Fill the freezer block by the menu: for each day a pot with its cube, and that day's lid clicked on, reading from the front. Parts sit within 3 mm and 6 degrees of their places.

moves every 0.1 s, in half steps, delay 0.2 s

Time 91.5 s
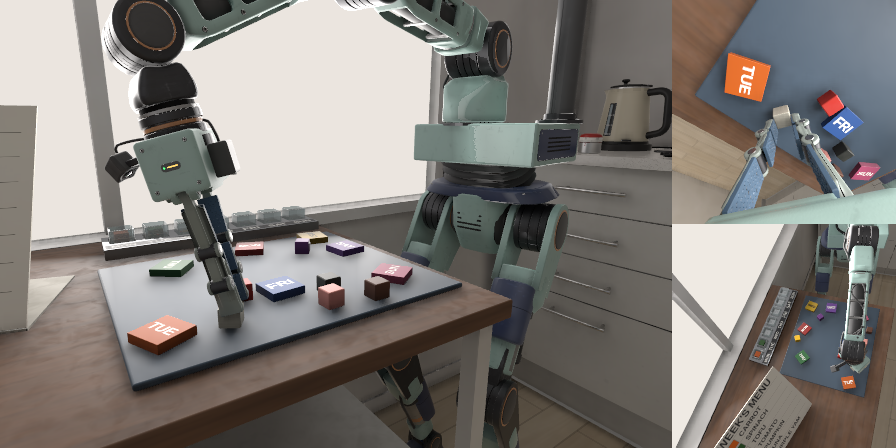C513 R468543359524597501496500600023e512444413

R479448543500494500500
R467456568501490498500
R454474593501486498500
R448492608501482498500
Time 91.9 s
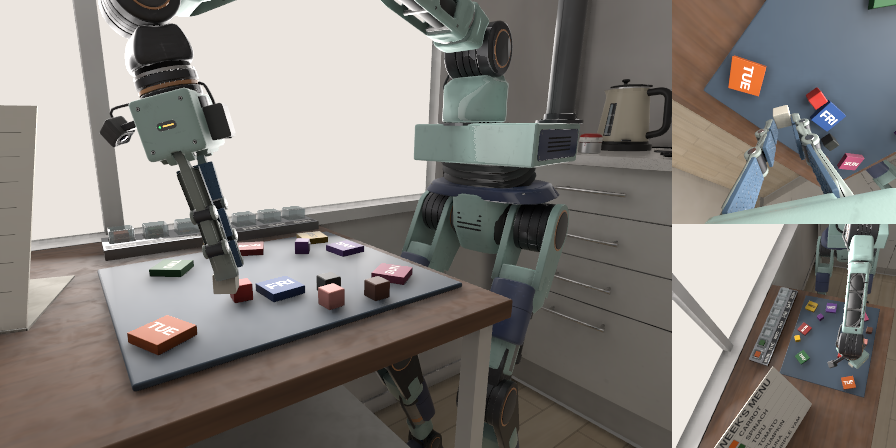C513 R465533365523597502493500600023e511434418

R446498616500482500500
R444498617500482500500
R445500616502482501500
R445502616502482501500
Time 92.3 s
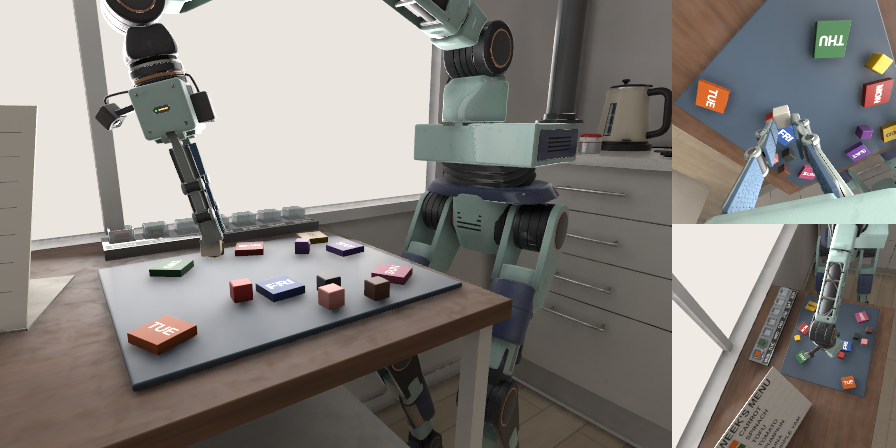C513 R453530389524597504481501598023e505428430

R444500617502482501500
R445498616500484500500
R445500616500484500500
R445502616500482500500
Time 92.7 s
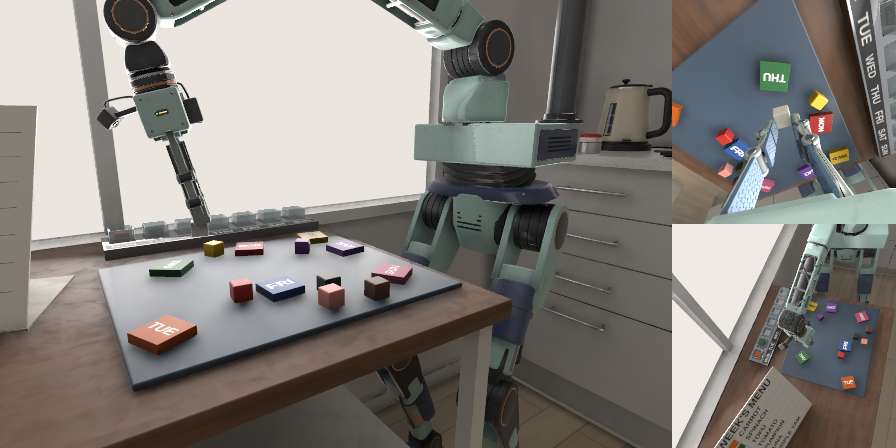C513 R441530415523597508467500595023e498427441

R445502614502482501500
R446500612502484501500
R452502599500486500500
R460508583500488500500
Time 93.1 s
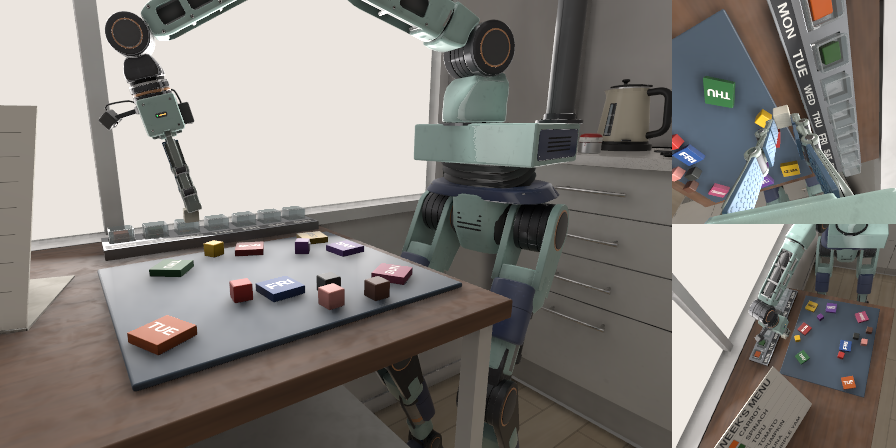C513 R429530441522597511455500589023e492432453

R474510556502490501500
R485510531
R493508512
hold
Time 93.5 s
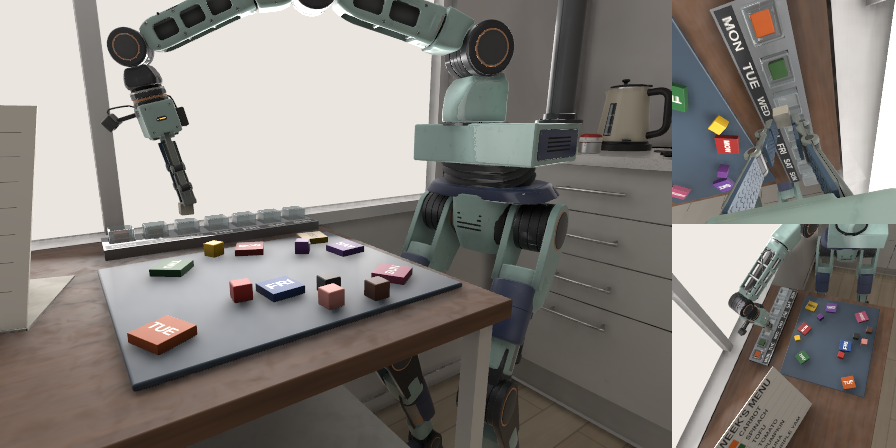C513 R421532457521597512448500585023e489437460

R500502500
hold
hold
hold
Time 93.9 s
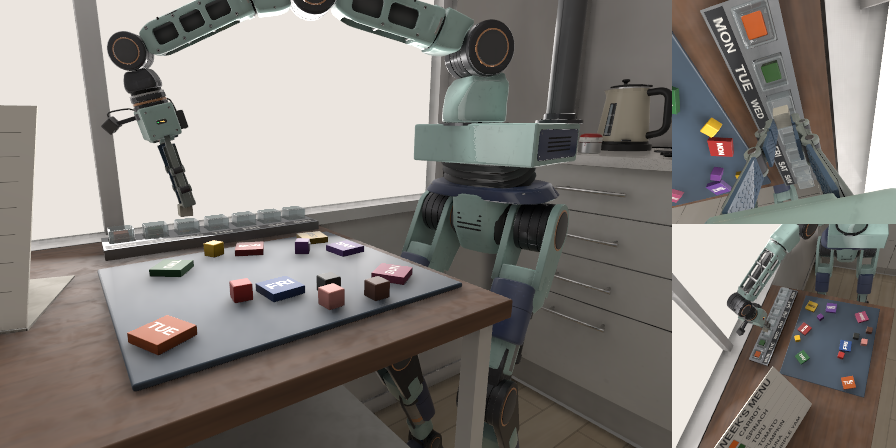C513 R421533458521597513448500585023e489438460

R501508498499498502500
R503516499
R502522501500500500500
R500526500
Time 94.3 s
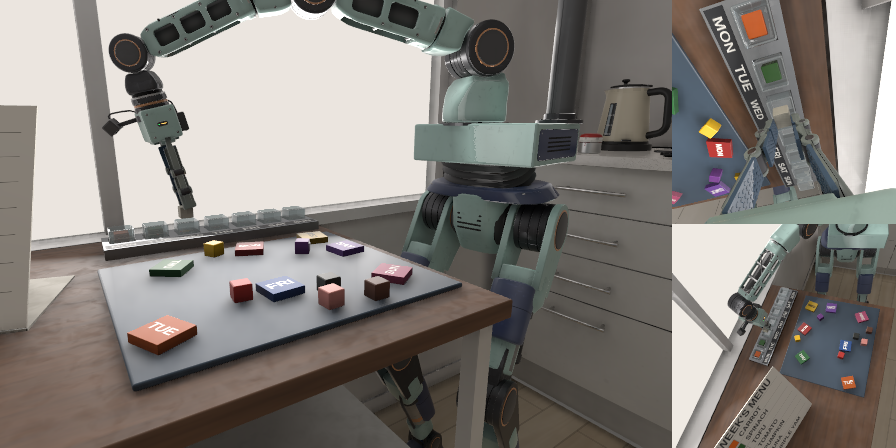C513 R421535458520597513447500585023e489438459

R500524500
R500516500
hold
R500502500
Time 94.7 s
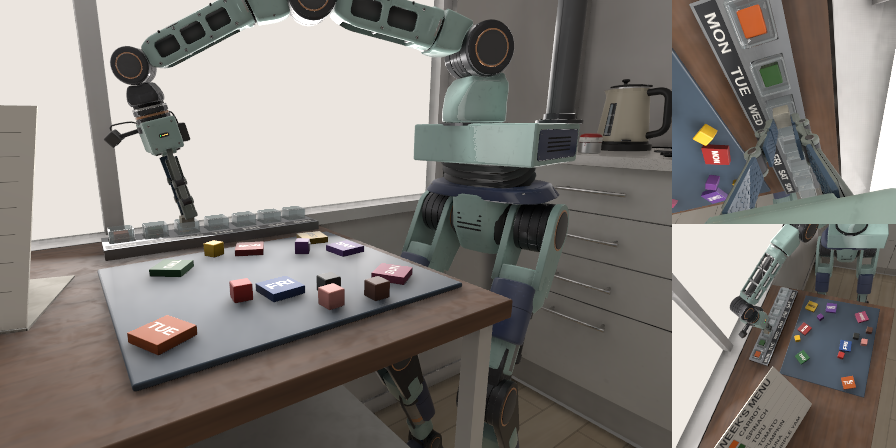C513 R421539458521597513448500585023e488441459

hold
hold
R500500500500500500510
R500500500500500500508
hold
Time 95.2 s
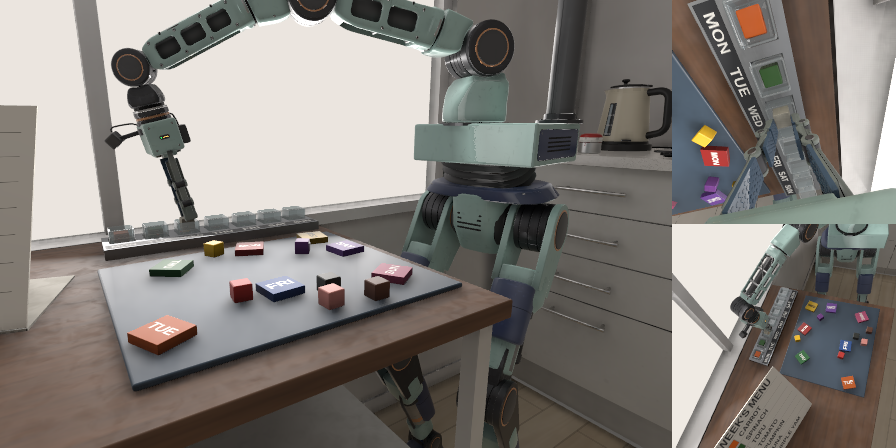C513 R421540458520597513448500585024e488441459

hold
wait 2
R500494500500500500506
R501488498
R505486487
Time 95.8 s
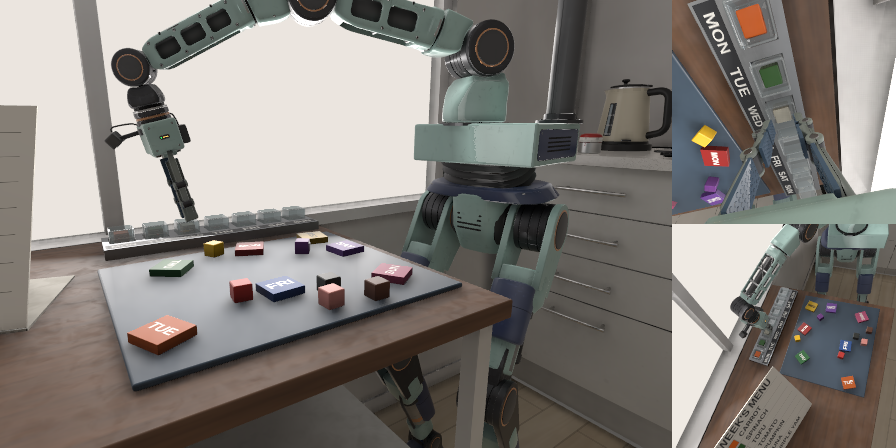C513 R421539458520597513448500585033e488440459

R514490473
R528494449500502500500
R543498429
R552498407500502500500
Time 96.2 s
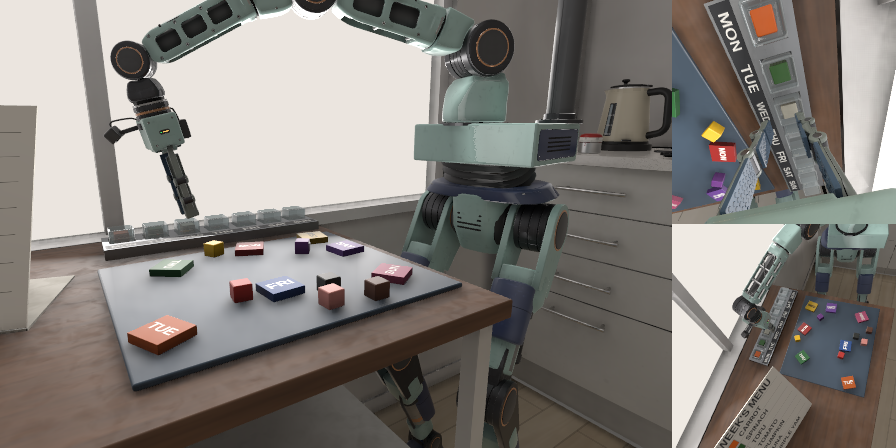C513 R424537452520597513448500585038e490436456

R559498397500504500500e532468440
R561498396
R562500394500504500500
R561500391
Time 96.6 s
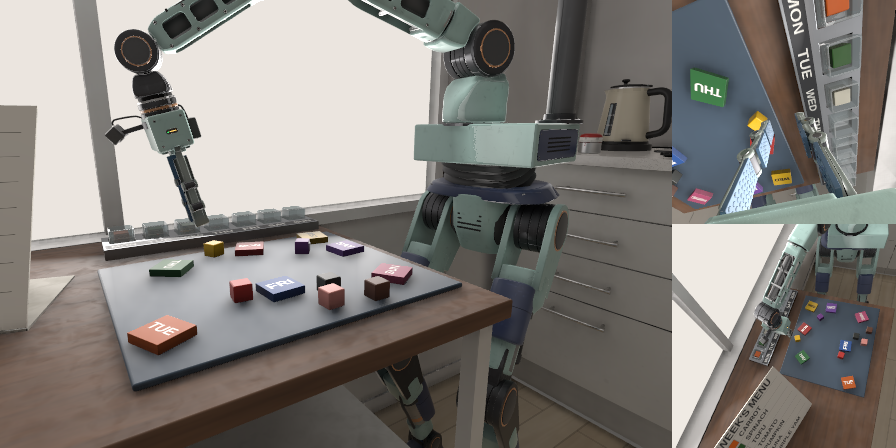C513 R437537430520597512450500586038e497428444

R562500389501504498500
R560498393
R560500395498502499500
R560504395498504499500
